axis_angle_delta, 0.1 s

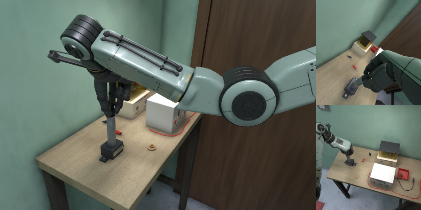R 765 115 169, 1 0 -100, 18 -98 0, 12, tips 17 39 148, 31 71 150, 9 69 149, -13 52 67. Camera 359 542 484, 44 -77 -45, -85 -52 6

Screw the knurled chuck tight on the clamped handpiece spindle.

position: 0.3 0.2 0.0; rotation: 0.02 0.06 -1.00 8.3; gripper: 0.0; thumb: 0.5 1.8 -0.5; index: -0.2 -1.0 -0.3; middle: -0.1 -0.9 -0.4; ring: 0.0 0.0 0.0
